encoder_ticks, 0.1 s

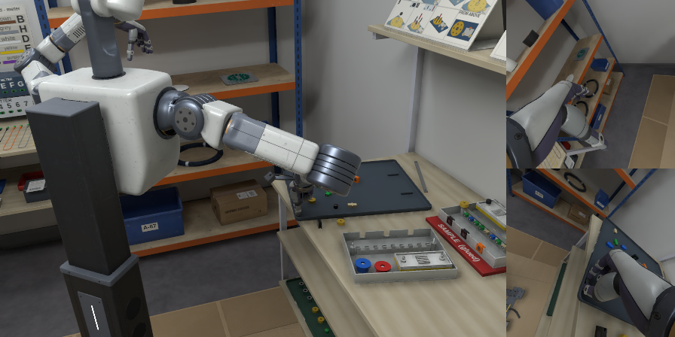R joints -11 76 -25 116 48 -29 17, 405 -345 19, 0 0 -100, 90 43 0, 2, tips 15 34 124, 16 60 126, 6 44 73, -10 40 65, -22 39 58. L joints 96 57 -59 103 75 -98 40, 550 296 464, 0 0 -100, -100 0 0, 96, tips 15 12 123, 21 -106 124, 4 -106 125, -13 -107 122, -28 -104 102. Torso joints 766. Base. Camera -817 -796 814, 81 40 -44, 41 -91 -6
1926,2915,1762,3369,2598,1714,2242,2,15,34,124,16,60,126,6,44,73,-10,40,65,-22,39,58,3135,2702,1382,3224,2902,937,2508,96,15,12,123,21,-106,124,4,-106,125,-13,-107,122,-28,-104,102,766,0,0,2048

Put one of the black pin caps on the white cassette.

1920,2948,1776,3393,2610,1711,2264,0,16,46,121,18,48,122,6,44,70,-10,40,62,-20,40,56,3135,2702,1382,3225,2902,937,2507,96,15,12,123,21,-106,124,4,-106,125,-13,-107,122,-28,-104,102,766,0,0,2048
